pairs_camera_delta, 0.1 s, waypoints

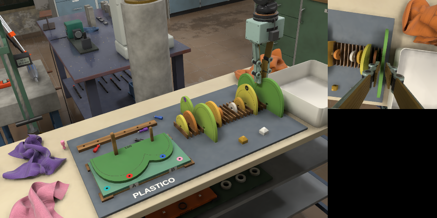R 397 -133 1332, 9 85 52, 89 -30 34, 20. Camera 751, -9 -85 -52

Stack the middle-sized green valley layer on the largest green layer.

position x=+1 y=+9 z=+6 rotation rx=+0.2 ry=-0.1 rz=+0.1
